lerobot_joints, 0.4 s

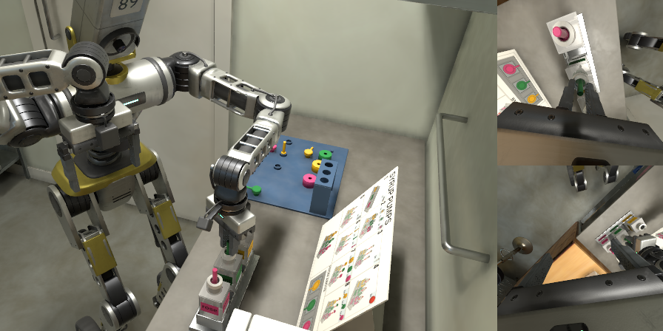R joints 144 41 -112 103 -49 98 -123, 364 -175 404, 0 0 -100, 0 100 0, 110. L joints 86 15 -84 80 -94 94 -26, 483 27 167, 0 0 -100, -100 1 0, 21. Torso joints 379. Base. Camera 1006 -431 920, -58 55 -60, 67 74 5
{"right_j1.pos": 143.9, "right_j2.pos": 41.1, "right_j3.pos": -111.5, "right_j4.pos": 102.5, "right_j5.pos": -48.6, "right_j6.pos": 98.0, "right_j7.pos": -123.4, "right_grip.pos": 100, "left_j1.pos": 86.3, "left_j2.pos": 14.6, "left_j3.pos": -84.1, "left_j4.pos": 79.7, "left_j5.pos": -94.4, "left_j6.pos": 94.4, "left_j7.pos": -25.6, "left_grip.pos": 19, "t1.pos": 378.8, "forward.pos": 0.0, "left.pos": 0.0, "turn_left.pos": 0.0}

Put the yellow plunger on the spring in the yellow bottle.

{"right_j1.pos": 144.0, "right_j2.pos": 41.1, "right_j3.pos": -111.5, "right_j4.pos": 102.6, "right_j5.pos": -48.6, "right_j6.pos": 98.0, "right_j7.pos": -123.3, "right_grip.pos": 100, "left_j1.pos": 88.3, "left_j2.pos": 14.8, "left_j3.pos": -82.8, "left_j4.pos": 80.2, "left_j5.pos": -92.9, "left_j6.pos": 96.5, "left_j7.pos": -25.3, "left_grip.pos": 19, "t1.pos": 379.0, "forward.pos": 0.0, "left.pos": 0.0, "turn_left.pos": 0.0}
